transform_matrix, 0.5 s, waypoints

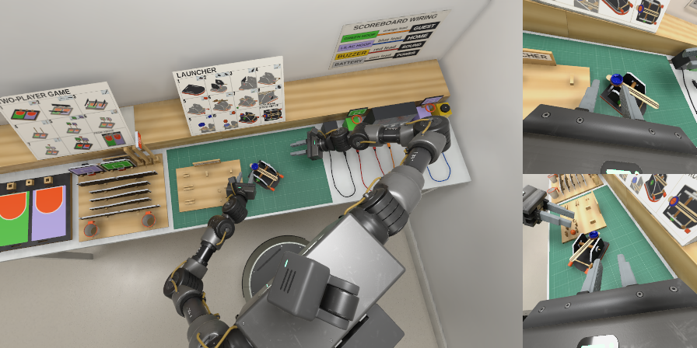R 438 -356 132, 57 60 -57, 72 -69 0, 28. L 492 -138 102, 49 -66 -57, -74 -66 13, 37. Base. Camera 177 57 1385, 21 -19 -96, -67 -74 0
right matrix: 0.393 0.724 0.566 0.438 0.412 -0.689 0.596 -0.356 0.822 -0.001 -0.569 0.132; gripper: 0.028
left matrix: 0.465 -0.738 0.489 0.492 -0.360 -0.662 -0.657 -0.138 0.809 0.129 -0.574 0.102; gripper: 0.037
base: 0.000 0.000 0.000

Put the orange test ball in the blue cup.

right matrix: 0.393 0.724 0.567 0.437 0.412 -0.690 0.596 -0.356 0.822 -0.001 -0.569 0.131
left matrix: 0.524 -0.461 0.716 0.455 -0.269 -0.887 -0.375 -0.071 0.808 0.004 -0.589 0.075
base: 0.000 0.000 -0.001
